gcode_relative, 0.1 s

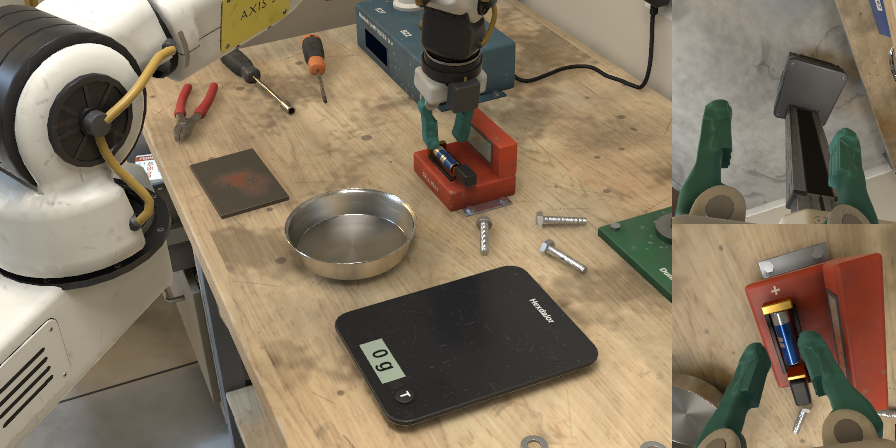R 618 -257 76, 11 11 -99, 71 -71 0, 22. L 394 279 293, 0 0 -100, 0 -100 0, 72. Camera -368 -608 658, 73 38 -56, 42 -91 -7

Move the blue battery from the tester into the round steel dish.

T1 G91 G1 X0.2 Y0.0 Z-3.4
